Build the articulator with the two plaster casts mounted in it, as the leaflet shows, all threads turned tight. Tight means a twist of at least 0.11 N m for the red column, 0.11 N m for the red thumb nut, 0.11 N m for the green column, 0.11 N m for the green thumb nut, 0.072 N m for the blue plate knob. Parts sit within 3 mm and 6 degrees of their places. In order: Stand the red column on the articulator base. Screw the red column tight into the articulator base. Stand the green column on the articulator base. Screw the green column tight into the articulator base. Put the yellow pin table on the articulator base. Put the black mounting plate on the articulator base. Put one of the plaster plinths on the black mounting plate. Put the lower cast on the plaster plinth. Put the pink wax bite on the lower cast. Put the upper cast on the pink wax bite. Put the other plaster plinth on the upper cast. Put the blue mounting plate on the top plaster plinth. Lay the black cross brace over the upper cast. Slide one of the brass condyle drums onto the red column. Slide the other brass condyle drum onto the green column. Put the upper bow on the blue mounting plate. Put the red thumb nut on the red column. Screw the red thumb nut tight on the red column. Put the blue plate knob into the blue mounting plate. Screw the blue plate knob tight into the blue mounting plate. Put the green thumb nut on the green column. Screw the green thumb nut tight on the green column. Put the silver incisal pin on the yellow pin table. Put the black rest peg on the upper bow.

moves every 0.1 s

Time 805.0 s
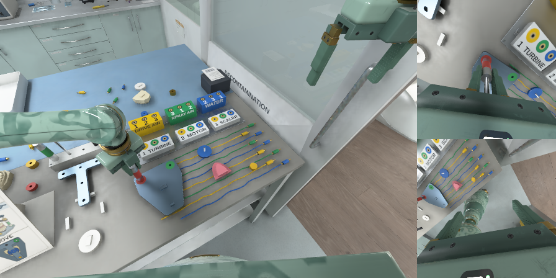C552 R565549324500600500600500505110e620508278 L442627318498600502561500579021e385548283 E496551

L500500500500524500493
L500500500500545500504
L500500500500555500500
L500500500500556501500
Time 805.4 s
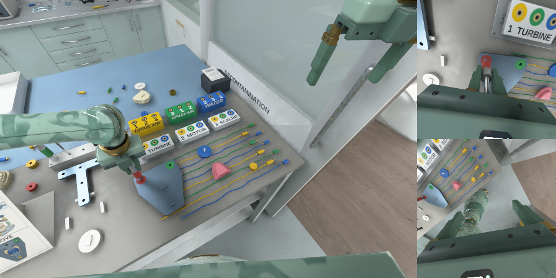C552 R565549324500600500600500505110e620508278 L443627318500600502594500533021e384549282 E496551

L500500500500555501500
L500500499500556500500
L500500499500556500500
L500500499500556501500
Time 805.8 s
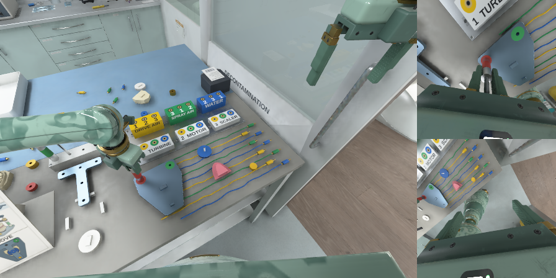C552 R565549324500600500600500505110e619508278 L443627318501600502587500451021e383551280 E496551

L500500499500557501500
L500500499500556501500
L500500499500555501500
L500500499500556501500
